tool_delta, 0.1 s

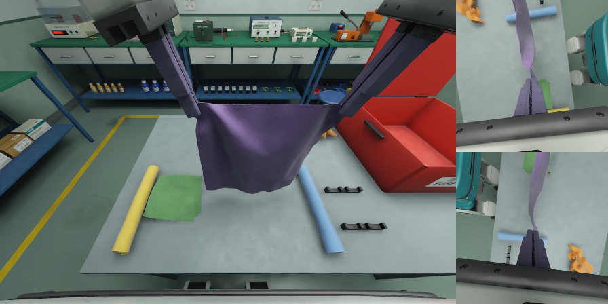R 216 151 243, -22 97 0, 0 0 100, 2. L -64 151 242, 26 97 0, 0 0 -100, 2. Base. Head 0 48. Camera 1299, 0 74 67, 100 0 0

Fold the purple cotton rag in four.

R500491502501499499501 L500509502498499499498 B500500500
